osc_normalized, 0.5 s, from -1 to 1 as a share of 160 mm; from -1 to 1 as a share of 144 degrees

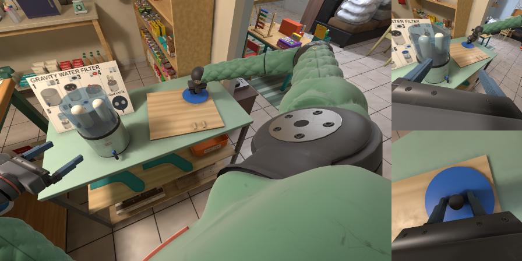R 738 -691 45, 39 -27 -88, -56 -83 0, 51. L 591 35 295, 38 -87 -29, -92 -38 -7, 110. Base. Camera 113 -61 733, 44 -45 -78, -71 -70 0

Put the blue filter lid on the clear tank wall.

[0.005, -0.001, -0.008, 0.001, 0.000, 0.000, 1.00, 0.000, 0.000, 0.000, 0.000, 0.000, 0.000, -1.00, 0.000, 0.000, 0.000]
